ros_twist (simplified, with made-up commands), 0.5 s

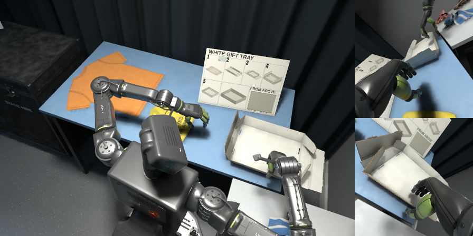R 348 -371 882, -4 1 -100, 99 16 -4, 48, tips 15 15 124, 21 78 125, 4 79 125, -12 80 122, -28 79 110. L 395 -8 905, 13 -28 -95, -38 87 -31, 42, tips 15 -19 125, 21 -75 125, 4 -75 125, -12 -76 122, -28 -78 109. Base. Camera -324 -269 1892, 56 29 -78, 48 -88 1

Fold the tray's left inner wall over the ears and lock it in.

right_twist: {linear: {x: 0.005, y: -0.025, z: -0.047}, angular: {x: -0.05, y: 0.32, z: 0.08}}
right_gripper: {position: 0.039}
right_thumb: {thumb_x: -0.002, thumb_y: 0.003, thumb_z: 0.000}
right_index: {index_x: 0.000, index_y: -0.007, index_z: 0.000}
right_middle: {middle_x: 0.000, middle_y: -0.008, middle_z: 0.000}
right_ring: {ring_x: 0.000, ring_y: -0.010, ring_z: 0.000}
right_little: {little_x: 0.000, little_y: 0.001, little_z: -0.002}
left_twist: {linear: {x: 0.000, y: 0.000, z: 0.000}, angular: {x: 0.00, y: 0.00, z: 0.00}}
left_gripper: {position: 0.042}
left_thumb: {thumb_x: 0.000, thumb_y: 0.000, thumb_z: 0.000}
left_index: {index_x: 0.000, index_y: 0.000, index_z: 0.000}
left_middle: {middle_x: 0.000, middle_y: 0.000, middle_z: 0.000}
left_ring: {ring_x: 0.000, ring_y: 0.000, ring_z: 0.000}
left_little: {little_x: 0.000, little_y: 0.000, little_z: 0.000}
cmd_vel: {linear: {x: 0.000, y: 0.000}, angular: {z: 0.000}}
